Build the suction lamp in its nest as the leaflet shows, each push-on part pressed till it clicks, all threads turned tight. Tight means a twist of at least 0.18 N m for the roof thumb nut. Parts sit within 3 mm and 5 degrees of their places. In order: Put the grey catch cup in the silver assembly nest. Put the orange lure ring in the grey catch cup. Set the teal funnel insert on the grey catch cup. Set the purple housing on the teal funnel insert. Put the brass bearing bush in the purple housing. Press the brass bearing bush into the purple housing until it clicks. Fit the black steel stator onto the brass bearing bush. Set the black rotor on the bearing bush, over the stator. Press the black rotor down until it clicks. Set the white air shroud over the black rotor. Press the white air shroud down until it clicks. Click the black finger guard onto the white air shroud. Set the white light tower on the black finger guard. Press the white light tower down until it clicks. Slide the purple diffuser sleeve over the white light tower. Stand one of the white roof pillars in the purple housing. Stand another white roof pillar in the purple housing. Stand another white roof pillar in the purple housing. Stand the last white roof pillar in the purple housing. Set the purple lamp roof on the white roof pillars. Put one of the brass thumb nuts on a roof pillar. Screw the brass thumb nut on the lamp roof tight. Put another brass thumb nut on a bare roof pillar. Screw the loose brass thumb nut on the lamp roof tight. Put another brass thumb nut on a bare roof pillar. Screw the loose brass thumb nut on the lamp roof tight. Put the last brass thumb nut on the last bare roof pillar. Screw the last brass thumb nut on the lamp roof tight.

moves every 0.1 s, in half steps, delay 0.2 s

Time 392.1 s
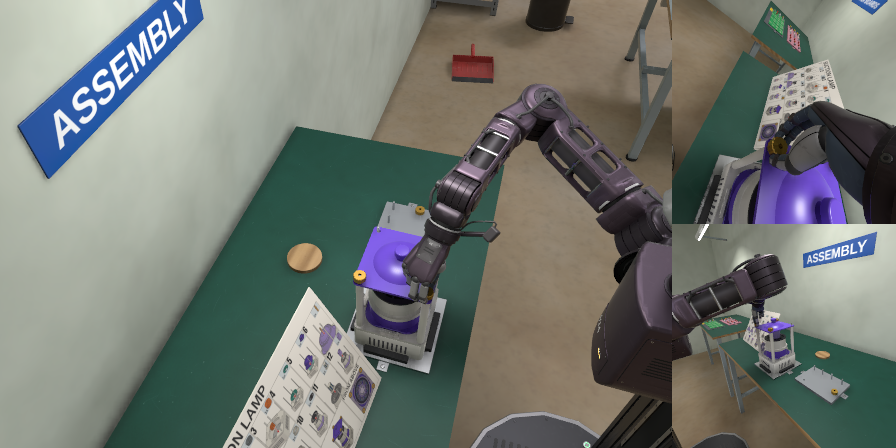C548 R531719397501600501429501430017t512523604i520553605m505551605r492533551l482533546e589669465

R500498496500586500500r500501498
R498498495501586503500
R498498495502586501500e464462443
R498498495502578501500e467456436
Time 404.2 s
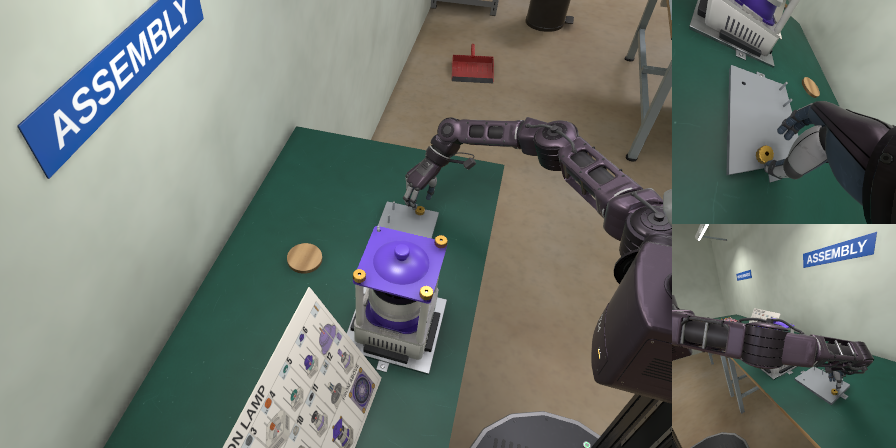C548 R545767503500600500415500447039t513513605i520565605m506565605r492534555l482533550e611702478

R501530498
R501528498
R501520498
R502510496
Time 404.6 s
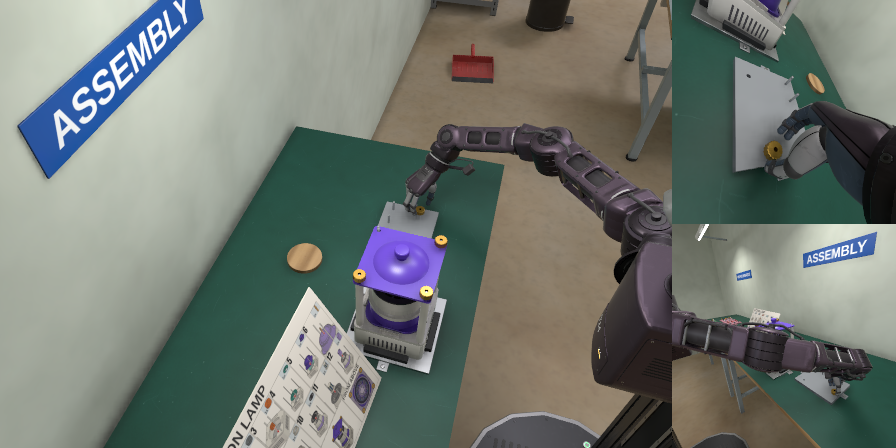C548 R545773503500600500415500447039t513513605i520565605m506565605r492534555l482533550e609706477

hold
hold
Rt500506500i500494500m500494500
Rt500513500i500488500m500488500
Ri500487500m500488500
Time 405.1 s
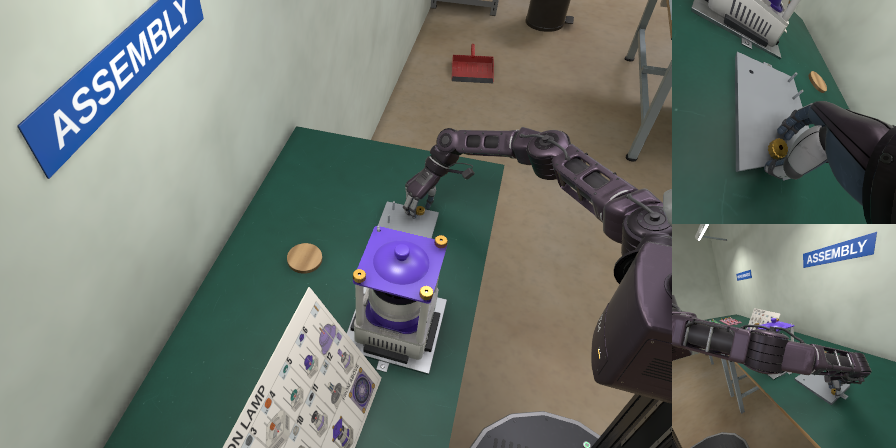C548 R545775503500600500415500447039t513513605i520565605m506565605r492534555l482533550e609707476

Rt500512500i500488500m500489500
Rt500503498i500500499m499500499
R501500498t501510496i499500498m499498497r500500498l500501498
Rt501511496i499500498l501500498
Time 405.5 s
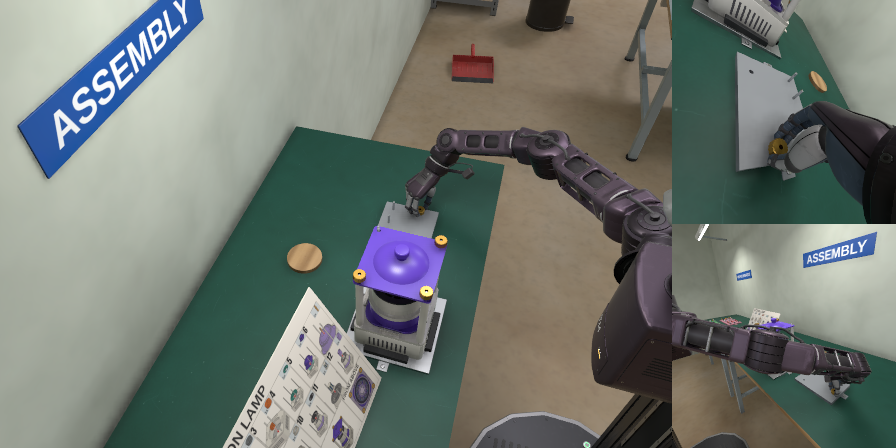C548 R545775503500600500415500447020t513522606i520553606m506554606r492534555l482533550e609707476

Rt501509497i499497499r500500497l501500498
Rt500508498i499494499m500493498l501500498
R502490496r500500498
R501482498r500500498l500500498
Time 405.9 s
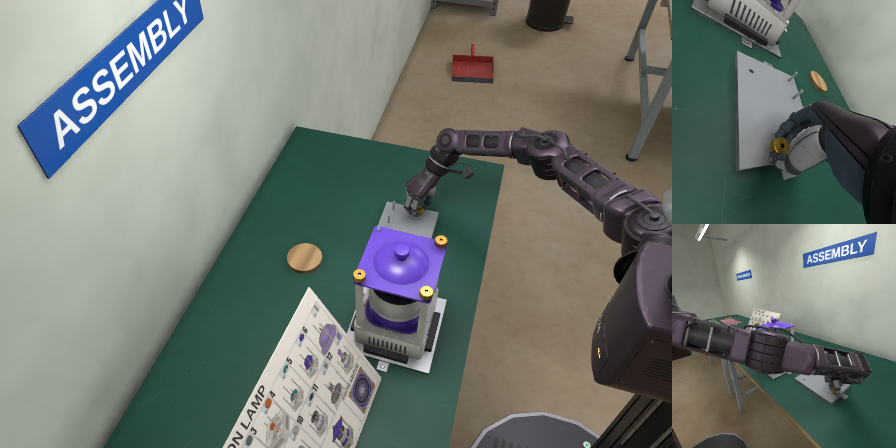C548 R545776504500600500415500447019t513524604i520556605m505557605r492534553l483533548e608708476

R501474498
R500470496t501510498m500495499r500500498l500500498
R500478496
Rm500495498r500500498l500501498
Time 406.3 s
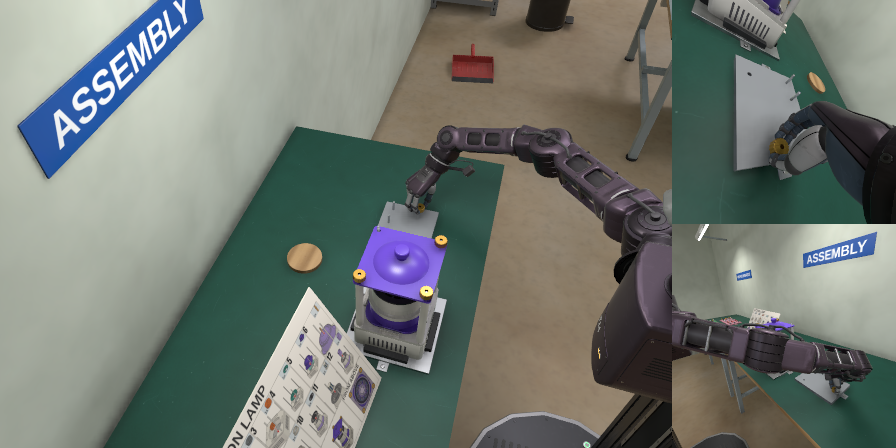C548 R545773504500600500415500447019t513523604i520554605m505555605r492534551l483533546e610706477

hold
hold
R502480496r499501499l500501499
R502462496
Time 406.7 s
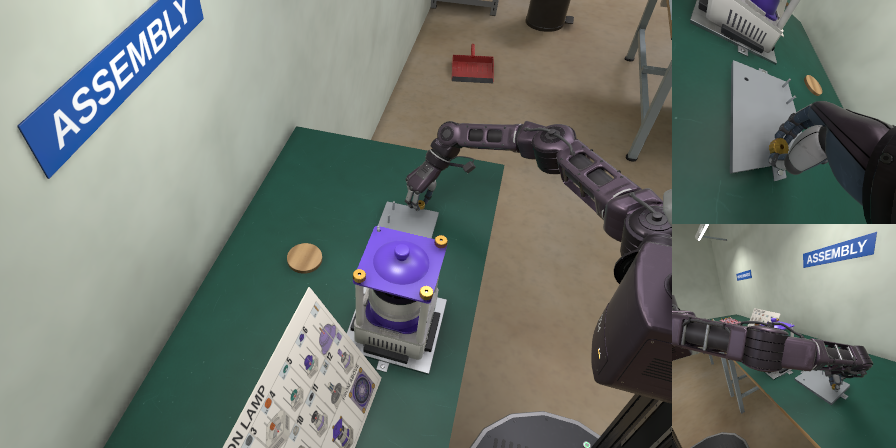C548 R545770503500600500415500447019t513523604i520554605m505555605r492534549l482534544e611704477

R502456496
R501460498
R501474498r500501499
hold
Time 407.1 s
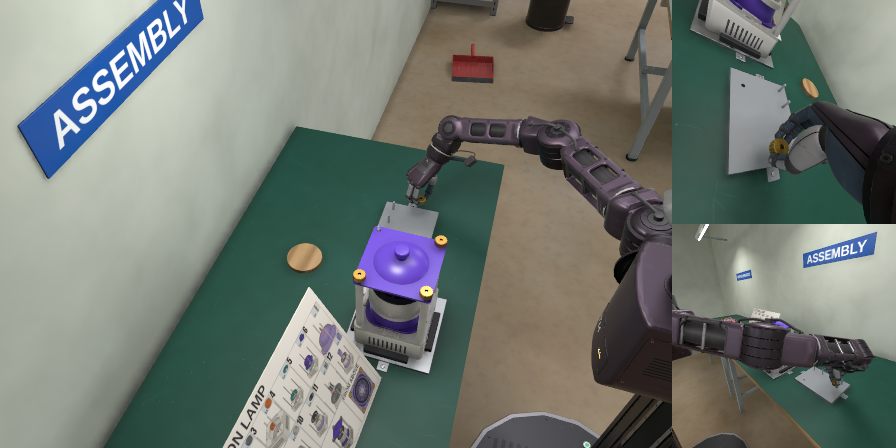C548 R545764503500600500415500447019t513523604i520554605m505555605r491534548l482535543e613701478

R501496498
hold
B501500500
B508498500
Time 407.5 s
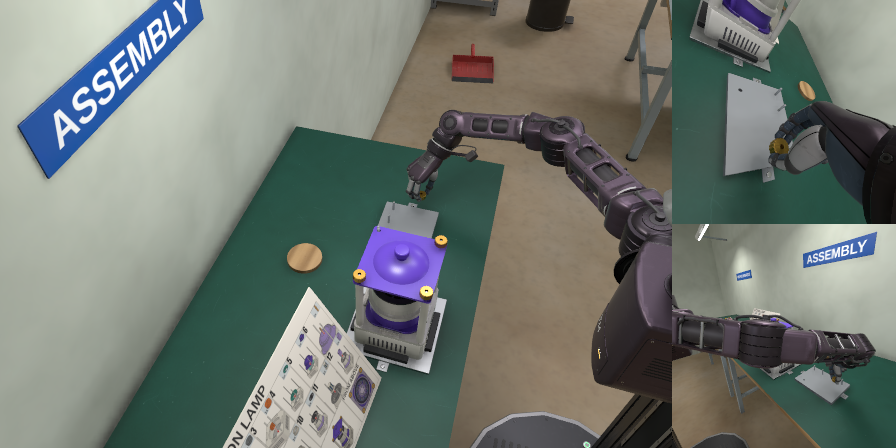C548 R545761503500600500415500447019t513523604i520554605m505555605r492535547l482535543e613700478

B521493500
B535488499
B546485499
B552484499
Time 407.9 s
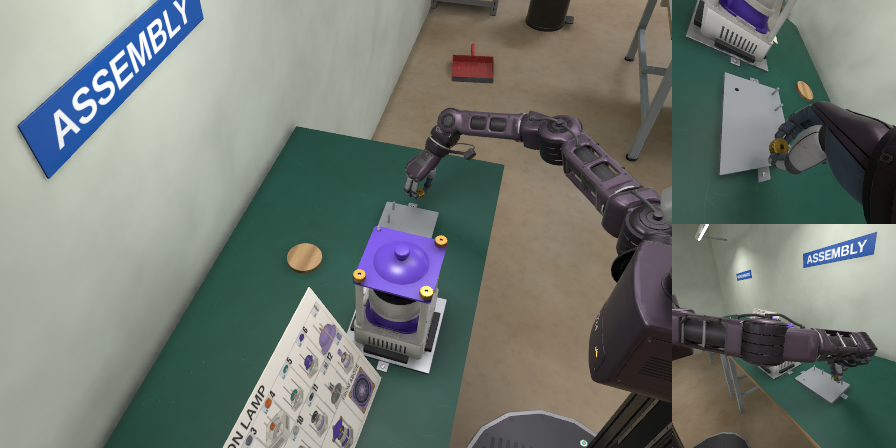C548 R543760505499600500415500447019t513523604i520554605m505555605r492535547l482535543e610700481

B553483499
B549484499
R504496496 B541487500
B529491500
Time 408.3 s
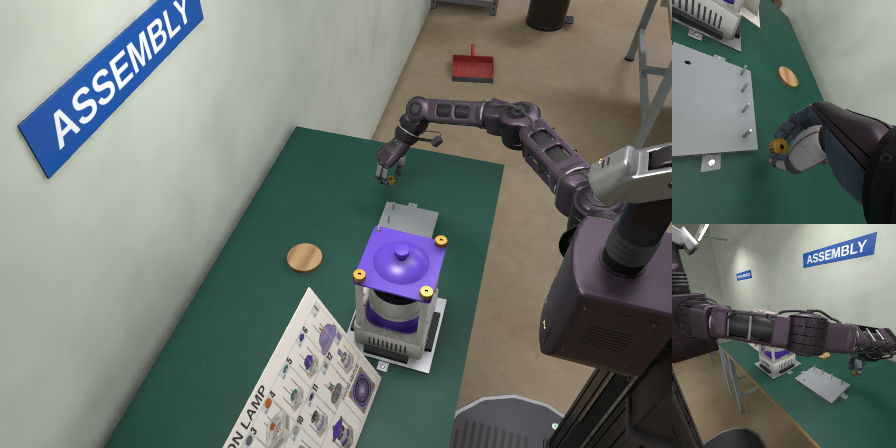C548 R524761520500600500415500447019t513523604i520554605m505555605r492535547l482535543e592700495

B513496500
hold
hold
hold
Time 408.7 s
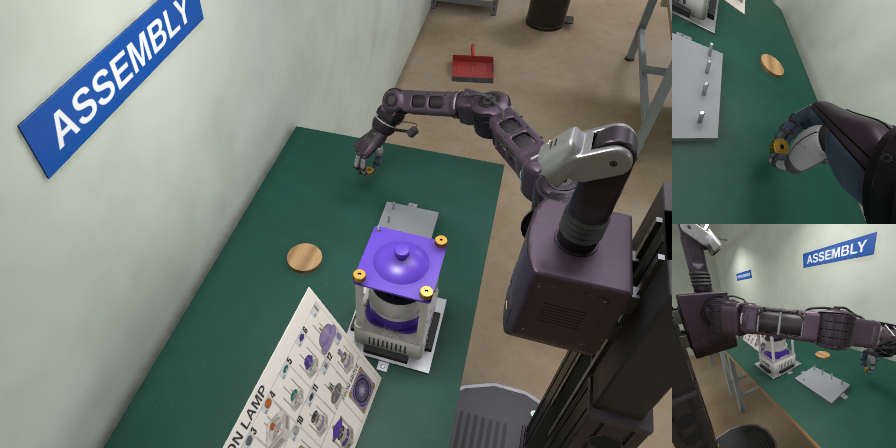C548 R513762529500600500415500447019t513523604i520554605m505555605r492535547l482535543e582700504

hold
hold
hold
Rt500510497i500496499r500501500
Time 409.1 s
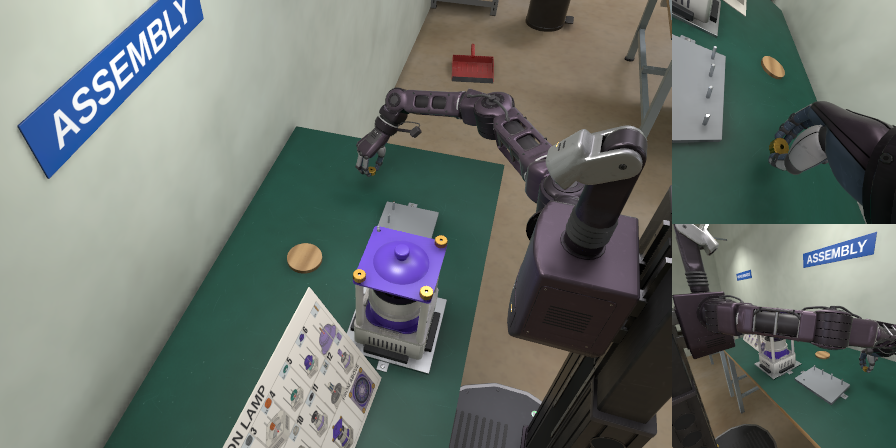C548 R514761528500600500415500447019t513523604i520554605m505555605r492535547l482535543e582700503

hold
hold
R501490485500496500500
R500480469500490500500
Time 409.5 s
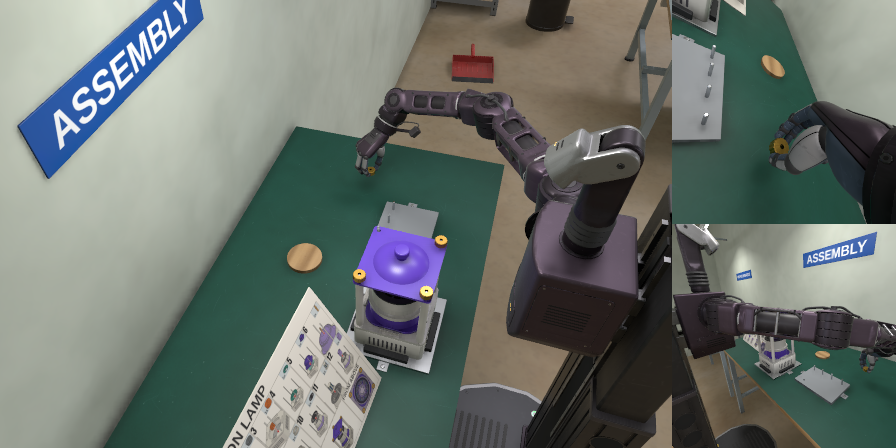C548 R514761528500600500415500447019t512524604i520554605m505555605r492536547l482535543e582700503

R501464445500482500500
R499452426500476500500
R500446415500472500500
R500444411500470500500t501512497i499495499m500493498
